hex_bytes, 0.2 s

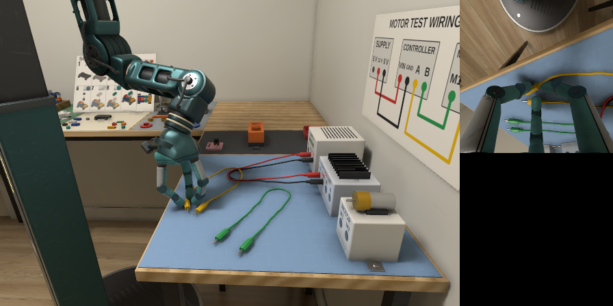R -105 345 566, 13 98 -12, 86 -5 51, 21, tips 0 -18 152, 17 10 151, -16 9 151. Base. Camera 364, -1 39 92, 100 3 0

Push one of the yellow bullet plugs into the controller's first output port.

7FB8017DA800800800D828007E880A80E80D80D7F3809801800800800
